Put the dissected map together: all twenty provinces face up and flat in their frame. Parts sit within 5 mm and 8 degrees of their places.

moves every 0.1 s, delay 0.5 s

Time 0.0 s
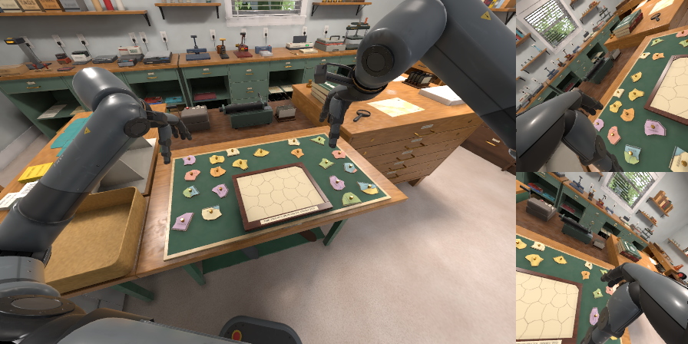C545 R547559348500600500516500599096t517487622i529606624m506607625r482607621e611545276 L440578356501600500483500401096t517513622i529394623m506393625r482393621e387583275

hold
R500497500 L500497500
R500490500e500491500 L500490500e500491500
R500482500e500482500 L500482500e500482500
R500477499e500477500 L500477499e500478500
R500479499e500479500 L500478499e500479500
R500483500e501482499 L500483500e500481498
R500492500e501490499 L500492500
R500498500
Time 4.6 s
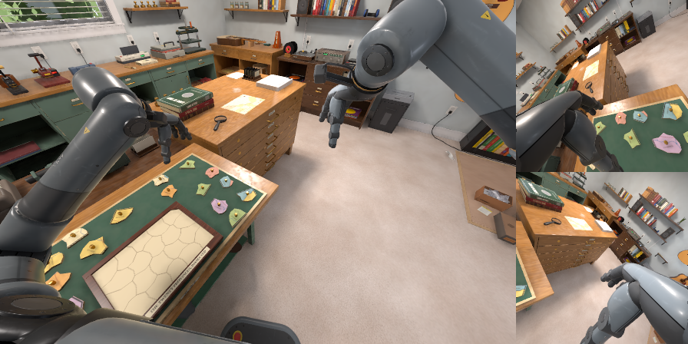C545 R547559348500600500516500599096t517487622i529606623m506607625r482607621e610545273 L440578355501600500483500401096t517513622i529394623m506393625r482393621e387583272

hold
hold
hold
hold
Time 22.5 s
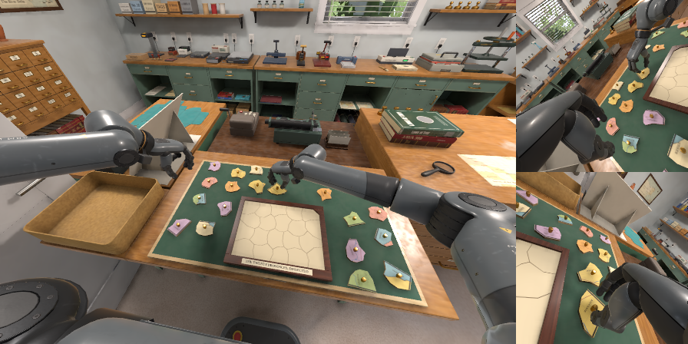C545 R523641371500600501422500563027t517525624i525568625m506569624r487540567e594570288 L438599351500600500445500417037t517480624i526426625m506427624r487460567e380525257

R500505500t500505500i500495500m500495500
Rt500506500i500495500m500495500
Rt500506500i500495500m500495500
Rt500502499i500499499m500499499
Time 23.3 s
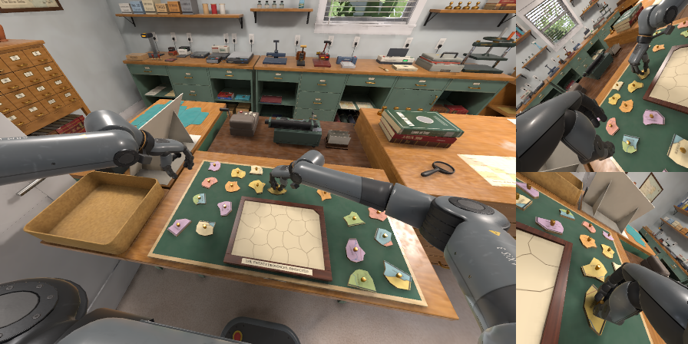C545 R523647371500600501422500563005t516536624i524558625m506558625r487540567e592574288 L438599351500600500445500417037t517480624i526426625m506427624r487460567e380525258

R500501500t502511496r500500497
Rm500495498r500500497
Rr500500497
R500499500
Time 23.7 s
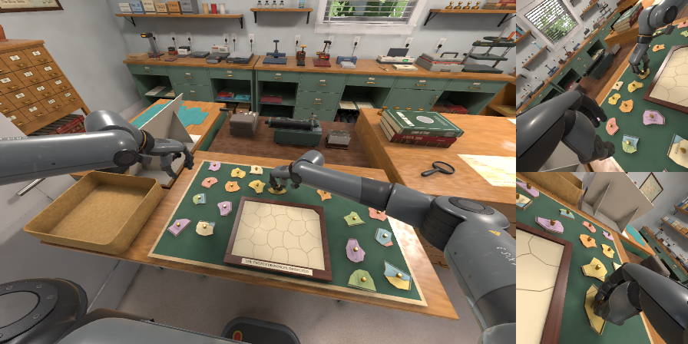C545 R523647371500600501422500563003t516538623i524557624m506558624r487540565e592574288 L438599351500600500445500417037t517480624i526426625m506427624r487460567e380525257

R500492500t501511497r500500497 L501504503500499500500
R500482500 L502509508
R497475498500498500500 L503517514500498500500
R492474493500494500500r500501499e505485502 L504524521500497500500
R484478485500488500500 L505533529500496500500e501527532
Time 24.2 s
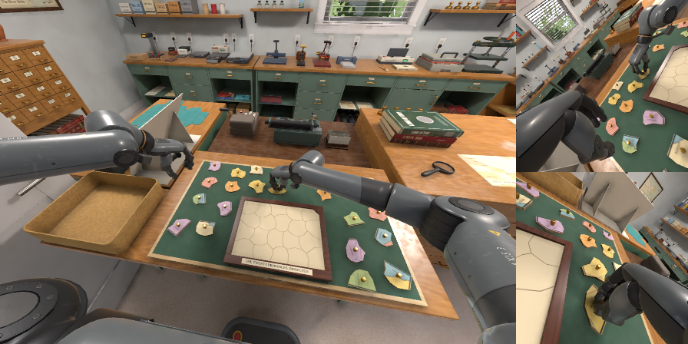C545 R523647371500600501422500563002t517538623i524556624m506557624r487540561e592574288 L438599351500600500445500417037t517480624i526426625m506427624r487460567e380525257

R475485477500483499500 L506540535500495500500e505533538
R463493467500475500500r500501499 L508544538501494500500e509536539
R456500461500470500500 L507546538501494500500
R457506462500471500500 L507545535501495500500
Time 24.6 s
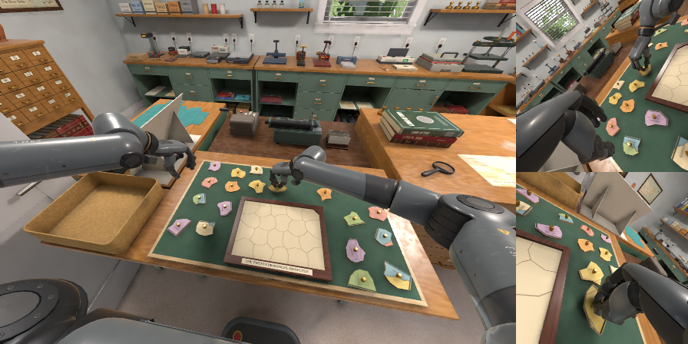C545 R523641371500600501422500562002t516538623i524557624m506557624r487540558e594571288 L439602354500600500446500416037t517480624i526426625m506427624r487460567e379529262

R465511468500476500500 L505541529501496500500
R476514477499483500500 L504534522501497500500
R485514485499490500500 L503525515501498500500
R493510493500495500500 L502515508
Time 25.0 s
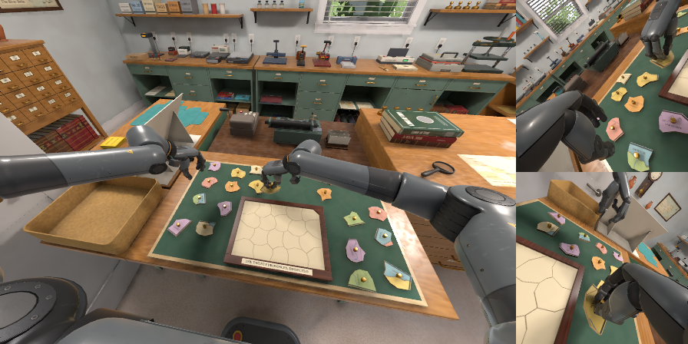C545 R512634361500600501409500541002t516538623i524557624m506557624r487542557e594567289 L442618368500600499453499412037t517480624i526426625m506427624r487460567e381543277

R498505498 L501507503501499500500
R500502500
hold
hold
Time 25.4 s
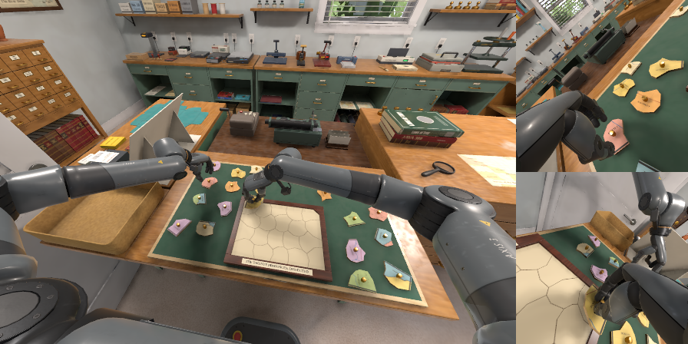C545 R497638348500600501400500506002t516538623i524557624m506557624r487542557e587571292 L445636381500600499458499409037t517480624i526426625m506427624r487460567e388557288

hold
R501501500499500502500 L500501500t500493500i500505500m500504500
R501503501498500503500 L500502499
R501504501 L500506499t500493500i499505500m500504500
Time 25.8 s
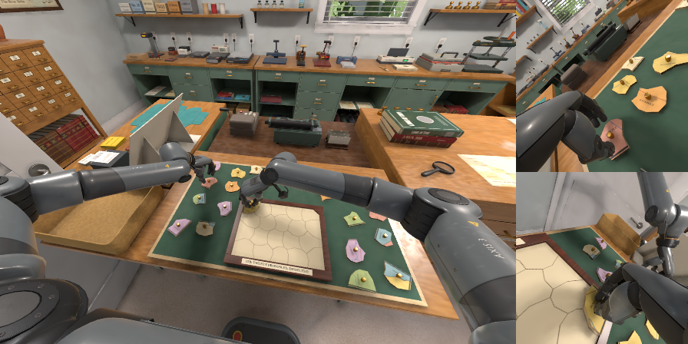C545 R495641346500600501400500501002t516538623i524557624m506557624r487542557e585573292 L445640383501600500459500409037t517480624i526426625m506427624r487460567e389560290

R500505501 L501509499t500495500i499505500m500504500
R499504502 L500510499t500496500i499505500m500504500
R498503503 L500509500t500495500i499506500m500504500
R497501503 L500507500t500495500i499506500m500504500
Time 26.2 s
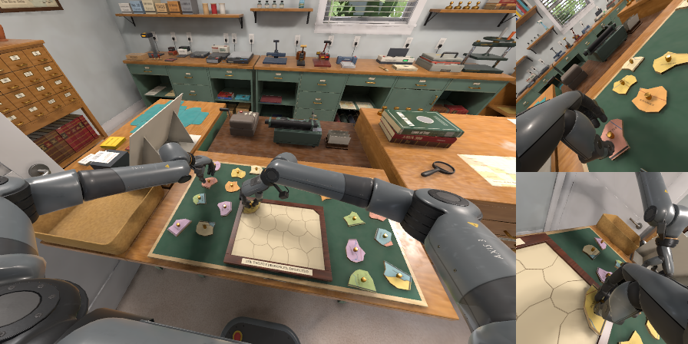C545 R495642346498600500400498501002t516538623i524557624m506557624r487542557e585573292 L445640383501600500459500409032t517477624i526429625m506429624r487460567e389560290

R498501502 L500504500500500499500t500495500i499506500m500504501
R499501501 L500502500t500495500i499506500m500504501
R499502501 Lt500495500i499506500m500505500
Lt500494500i499507500m500506500
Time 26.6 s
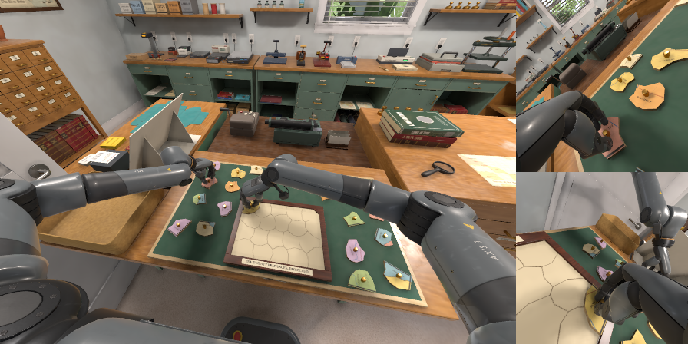C545 R495643347497600499400497502002t516538623i524557624m506557624r487542557e584575292 L445644383501600500459500409020t517471624i525435625m506434624r487460567e390562290

R500502501 Lt500499499i500501499m500506499
Lm500506500
Lt501494498i499506498m500501499
Lt501489497i499508498m500502498r500500498
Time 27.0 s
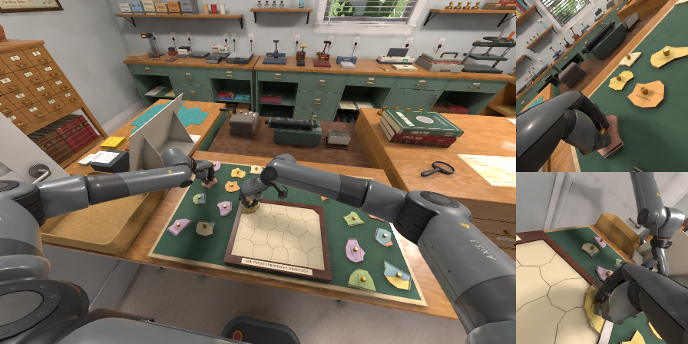C545 R494644348497600499400497502002t517538624i524556624m506557624r487542557e582575293 L445645383501600500459501409008t516465624i524442625m506439625r487460567e390564291

Lt502487497i499509498m500502498r500500497
Lm500504498
Lr500500497
Lt502489497r500500497
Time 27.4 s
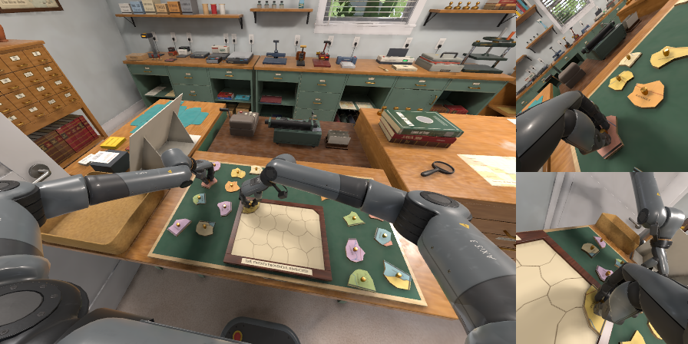C545 R494644348497600499400498502002t517538624i524557624m506557624r487542557e582575293 L445645383501600500459500409005t516465624i524443625m506444625r487460567e390564291

Lr500500497
hold
Lr500500497
hold
